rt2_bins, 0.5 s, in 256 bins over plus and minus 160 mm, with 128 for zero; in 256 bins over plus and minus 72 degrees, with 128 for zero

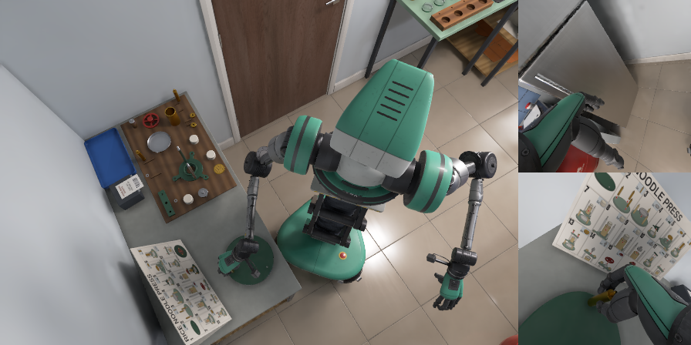R 430 -354 78, 0 0 -100, 72 -70 -1, 12, tips 15 34 124, 24 60 125, 6 63 124, -10 42 56, -22 42 51. L 234 442 119, -1 0 -100, -98 -17 1, 96, tips 15 12 123, 21 -106 124, 4 -106 125, -13 -107 122, -28 -104 102. Base. Camera 551 -97 1609, -35 -18 -92, -35 94 -5

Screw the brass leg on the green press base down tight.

0 128 128 128 129 127 31 255 128 128 128 128 128 128 128 128 128 128 128 128 128 128 128 128 128 128 128 128 128 0 128 128 128 128 128 128 128 128 128 128 128 128 128 128 128 128 128 128
